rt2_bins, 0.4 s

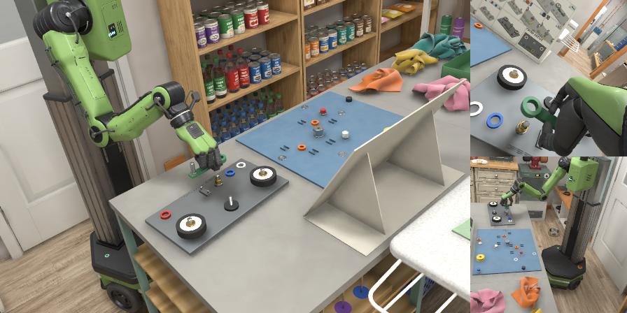R 576 -258 86, 0 2 -100, 93 -37 -1, 7, tips 18 31 107, 18 61 108, 7 45 62, -10 43 56. Base. Camera 1161 -1084 760, -44 72 -54, 89 45 -12

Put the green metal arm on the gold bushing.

0 128 129 128 128 128 128 255 128 128 128 128 128 128 128 128 128 128 128 128 128 128 114
